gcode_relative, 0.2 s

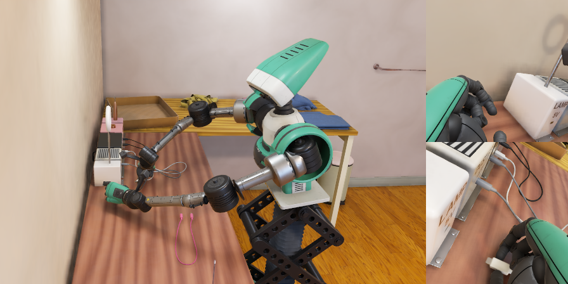R 567 -284 -4, 17 -5 -98, -11 -99 3, 7, tips 15 32 106, 18 61 109, 7 45 63, -10 43 56, -22 42 52. L 656 -152 51, -2 -90 -44, -95 16 -27, 12, tips 17 -28 107, 18 -66 108, 6 -43 74, -10 -41 66, -22 -39 59. Base. Camera 607 1370 893, -20 -90 -38, -98 18 7

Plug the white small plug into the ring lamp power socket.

T1 G91 G1 X0.0 Y0.0 Z0.0 A0.0 B0.0 C0.0 S14.1
T1 M100 (thumb) 1.4 -2.1 0.5
T1 M100 (index) -0.1 3.0 -0.1
T1 M100 (middle) 0.0 -1.7 5.8
T1 M100 (ring) 0.1 -2.2 3.4
T1 M100 (little) -0.2 -1.1 3.0
T2 G91 G1 X0.0 Y0.0 Z0.0 A0.0 B0.0 C0.0 S12.2
